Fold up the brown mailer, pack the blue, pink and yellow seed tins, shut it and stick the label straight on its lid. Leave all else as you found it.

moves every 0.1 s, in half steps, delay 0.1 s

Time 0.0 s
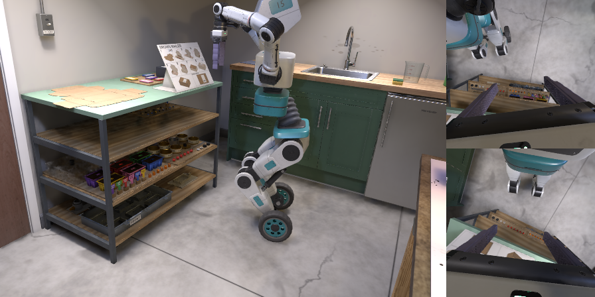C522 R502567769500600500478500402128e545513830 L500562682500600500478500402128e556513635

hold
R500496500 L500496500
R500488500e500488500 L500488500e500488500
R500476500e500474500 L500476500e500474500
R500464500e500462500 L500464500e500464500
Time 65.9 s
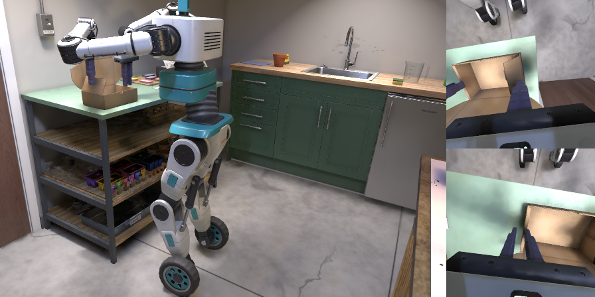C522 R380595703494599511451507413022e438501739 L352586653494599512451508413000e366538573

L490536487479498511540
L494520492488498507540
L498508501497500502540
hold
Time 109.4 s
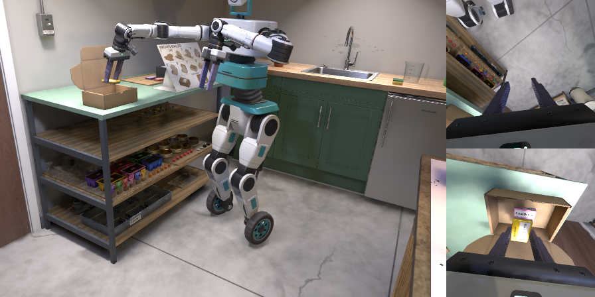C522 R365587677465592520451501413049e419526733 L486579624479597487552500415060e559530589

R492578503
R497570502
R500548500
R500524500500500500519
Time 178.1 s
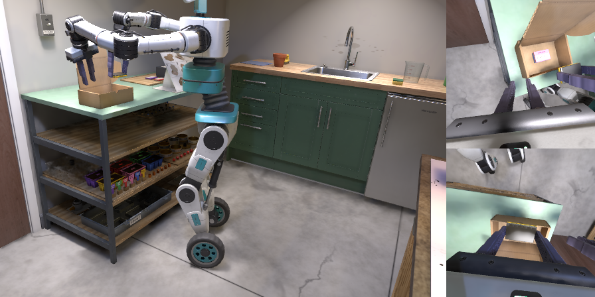C522 R375577670486599508450500414079e410513735 L355579635499593537556470577030e416531568

R429526539498496497500
R437546536
R445570530
R466582518
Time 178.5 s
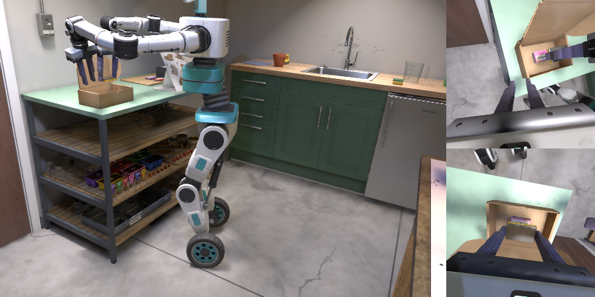C522 R360586678489599506452500413079e409518737 L355579635499593537556470577030e416531568

R489578506
R500562500
R502546499
R500532500
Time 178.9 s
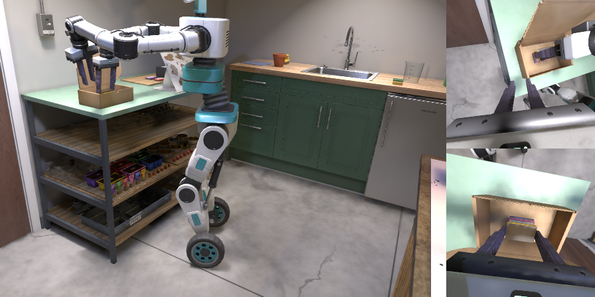C522 R358601680488599507452500412079e408527737 L355579635499593537556470577030e416531568

R500522500500500500519
hold
hold
hold
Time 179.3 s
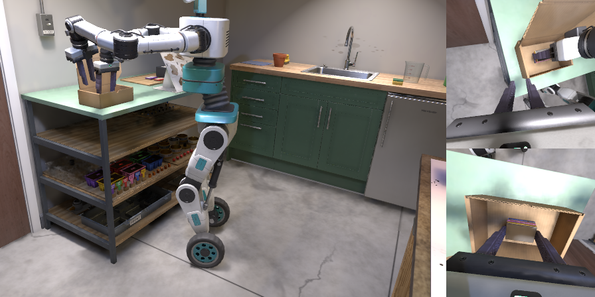C522 R357605680488599507452500413079e408529737 L355579635499593537556470577030e416531568

hold
hold
R500494500
R500460500
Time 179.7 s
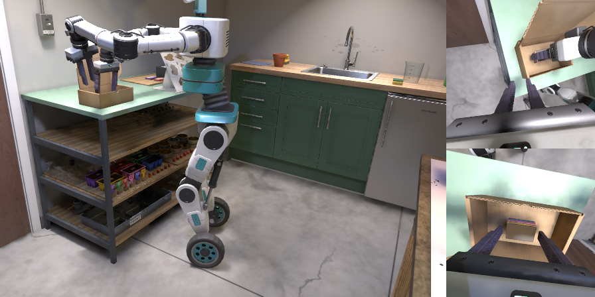C522 R358605680488599507452500412098e408529737 L355579635499593537556470577030e416531568

R500424500
R500414500
R500426500
R500456500
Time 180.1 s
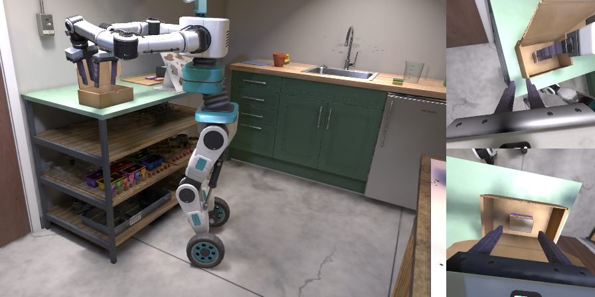C522 R358590680488599506452500412098e408522737 L355579635499593537556470577030e416531568

R500486500
hold
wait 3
R502500499
hold
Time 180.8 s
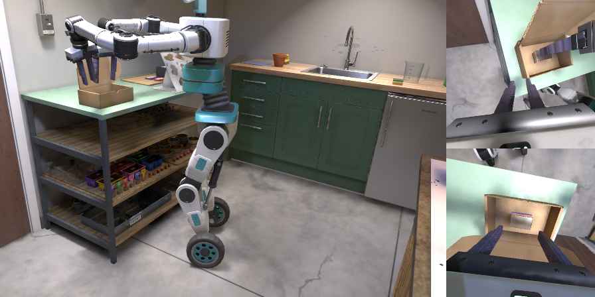C522 R358587680488599507452500412098e409520737 L355579635499593537556470577030e416531568

hold
hold
R508486507495530504487
R515470516491560504474
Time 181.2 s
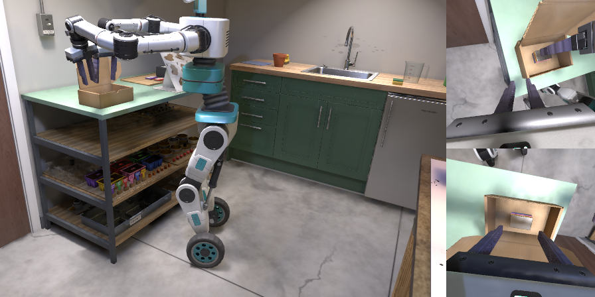C522 R358586680488599507449500414098e409520737 L355580635499593537556470577030e416531568

R517462519489570506500
R516462518488570507460
R515460516488570507500
R515456519488570507470 L497496502498502501503
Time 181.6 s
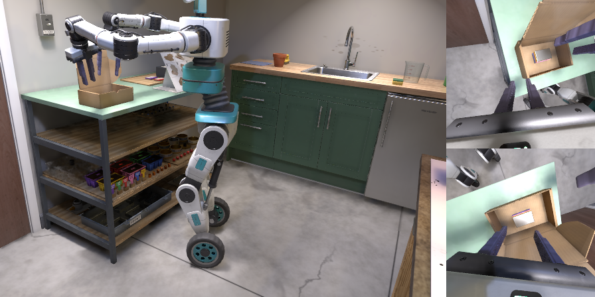C522 R362578684486599505413490451064e409516744 L355579635499593537556470577030e416531568

R515454519489570506500 L487480513495510504500
R516454521488572504493 L473464523489518506505
R517452522487572503500 L465454530486520508500
R518452527488570501500 L466454531486522511500
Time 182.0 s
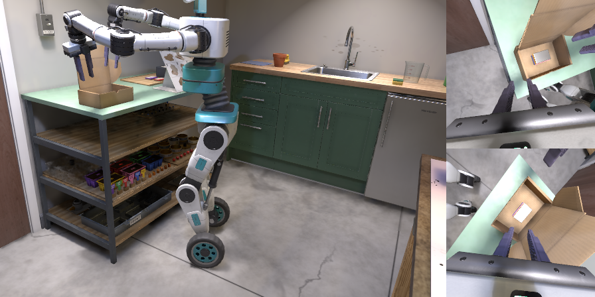C522 R365568688484599504401484503038e411511750 L351574639499595532564476573035e412529572

R519454525489570499500 L469452532487522513500
R517458529489572496500 L469452532488520514503
R509468538489572496500 L469452532487520515500
R500476546489570499500 L468454534487520515500
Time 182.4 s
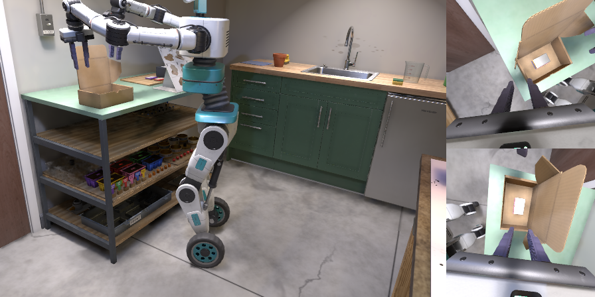C522 R368558694487599503417487555038e413506756 L344564645495597523576489564038e405522584

R490486553488570501500 L464468538489526511500
R481496560488570504500 L460484543489532509500
R471506565489570506500 L457492546488534507500
R469508564490566507500 L460494543489532506500
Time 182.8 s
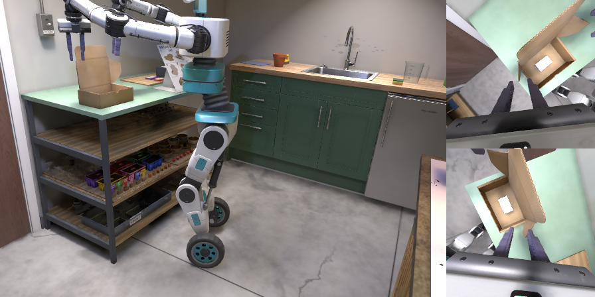C522 R365556706487599501457493590038e416505764 L336558654492598516589500546038e400515599

R480506540494540505500 L475494527494520505500
R494502515497514502500 L492498509
hold
hold
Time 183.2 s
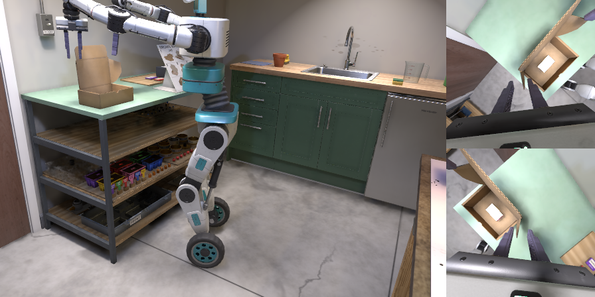C522 R362557714484599500481496598038e418506771 L331557659491599513594504535038e398512612

hold
hold
hold
L501502502
hold
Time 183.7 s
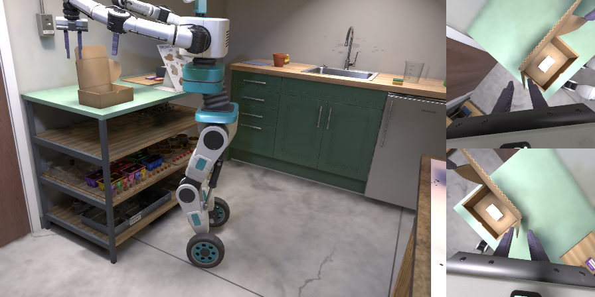C522 R362557713484599501481496598038e418506771 L331557659491599513593504535038e398512612

hold
hold
R503540498499500498500 L503538498499500498500
R508574497499500496500 L508574497498498497500
R508574497498500494500 L506574498498498494500
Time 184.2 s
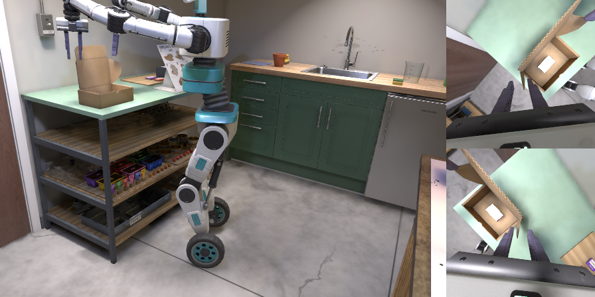C522 R362560713484599500481497598038e418508771 L332560659491599513593504535038e398514611

R505548496495500494462 L505548496498500494462
R504522499 L506522498
R502506499 L502506499499500498500
hold
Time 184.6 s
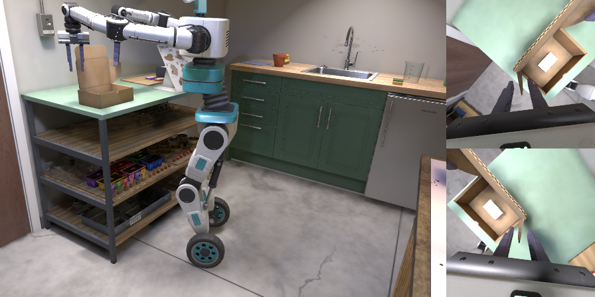C522 R363571713488599498481499598038e417514772 L333571658495599511593501536038e397519609

hold
L500500500
R502500499500504500500 L502502499498496501500
R507502490503528500500 L513502500497474500500
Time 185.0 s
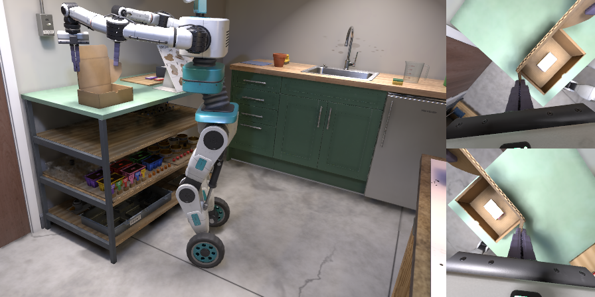C522 R363571712488599498480500598002e417514773 L333571658496599512593500536002e397520609

R511504479503552500500 L526504501498450501500
R514506472505562506500 L531506501502438506500
R511508471505564514500 L531508504506436508500
R503508475503564510500e489484466 L524506509505436504500
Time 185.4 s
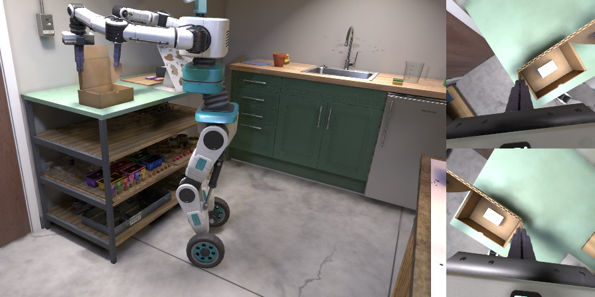C522 R365572709485599503513499599002e416512769 L337572659489599512577501563002e399521601

R499506478499560506500 L517504512504440499500
R507512482504538515500 L516510505509462508500
R518518484513514527500 L522516493514486522500
R527526482520502535500 L529524483520500533500
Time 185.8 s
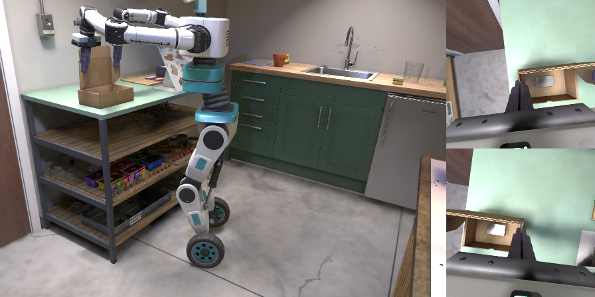C522 R366573704479597512551500586002e414509763 L341573660477597512546500589002e401523593

R528532484523500540500 L529530483521502537500
R528536484523500540500 L528534484521500537500
R525536486521500537500 L525534486520500533500
R521538489520500533500 L521534489519502531500
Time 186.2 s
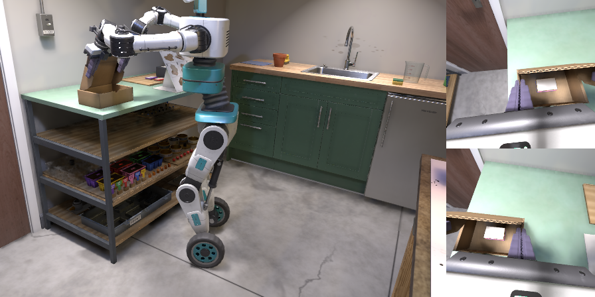C522 R372578701451582528552502586002e413507755 L347578657449582527545499589002e413532571

R518538491519500531500 L518534491517500529500
R516536491517500529500 L514532492515500526500
R512532493514500522500 L511528494511502521500
R506522495507500512500 L506518498506502511500
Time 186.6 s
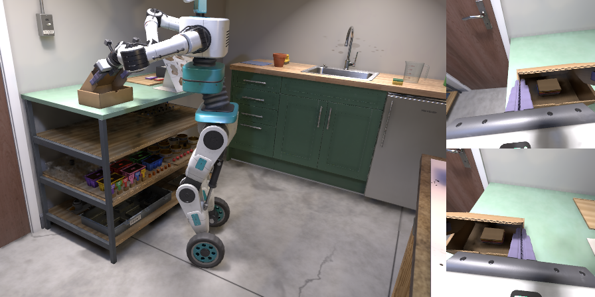C522 R376584699431561539551503586002e410511739 L351585655430560538546497589002e426542559

hold
hold
hold
L501504502499500496518
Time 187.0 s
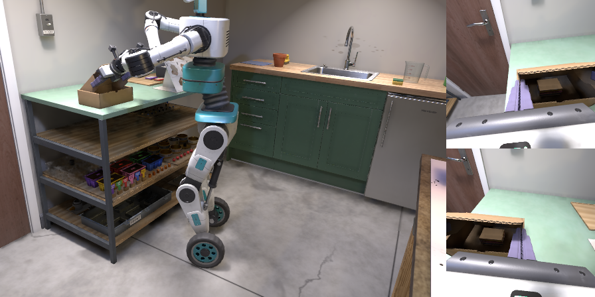C522 R376586698427555541551503586002e410513735 L352587654426554540547498588002e430544558

R502508499
hold
hold
hold
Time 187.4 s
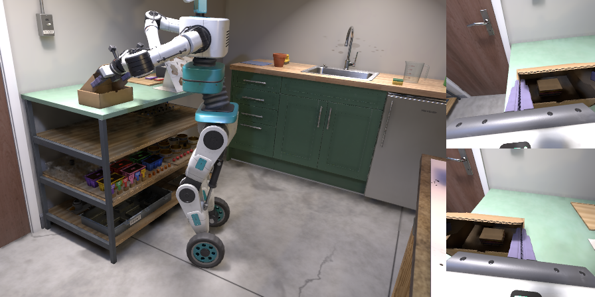C522 R376586698427554541551503586002e410513735 L352587655426554540546497589012e430545558

hold
L502496496498500497500
L527480482489500483500
L549466465480502467500
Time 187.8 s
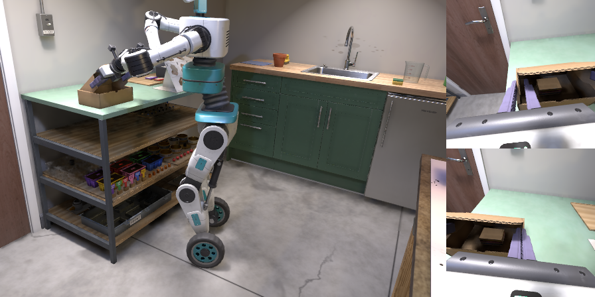C522 R376586698427554541551503586002e410513734 L353587654428556540546497589020e429544558

L521476446477508460500
L476494433479514456500e488464504
L452494451484516457500e467480523
L450486493491512462500
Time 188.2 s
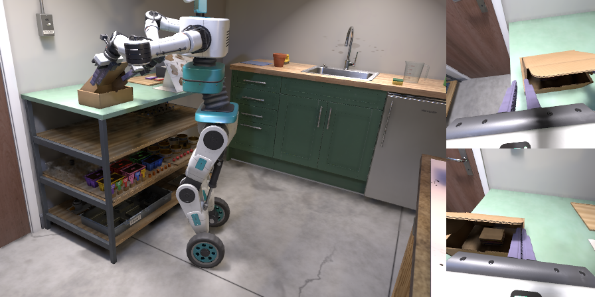C522 R376586698427554541551503586002e410514734 L356582643448579533550497587020e428534556

L450482523494508466500
L450482530496506468500
L460484540497506470490
L475488559498504471500
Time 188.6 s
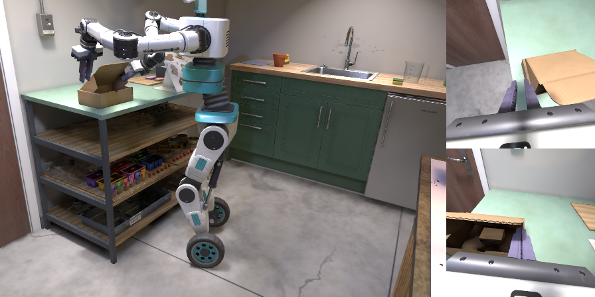C522 R376586698427554541551503586002e410514734 L345579645474591532555486583020e414531570

L483492573498502474480
L487494578499502476500
L498502587497502477500
L518516599494500482500
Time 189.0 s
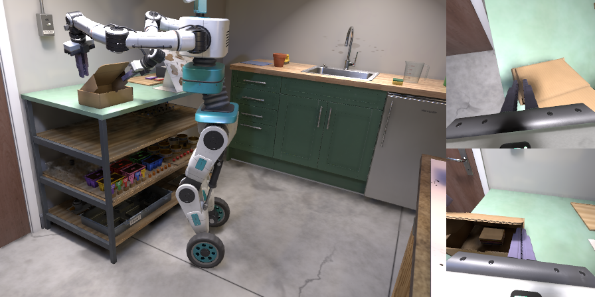C522 R376586698427554541551503586002e410514734 L341577660495595532553475581003e401527592

L531530603493498488500
L528538589495498494500
L524538557
L519530521500500500500
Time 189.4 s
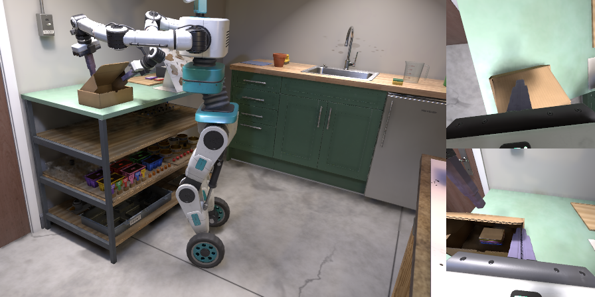C522 R376586698427554541551503586002e410514734 L346582681506596528550473582000e397528612

L513518497
hold
hold
hold
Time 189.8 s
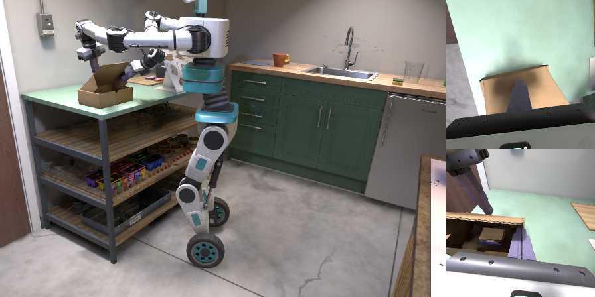C522 R376586698427554541551503586002e410514734 L349586684506596528550473582000e397530611

R502506499499498496518
hold
hold
hold
R499502498498500497500
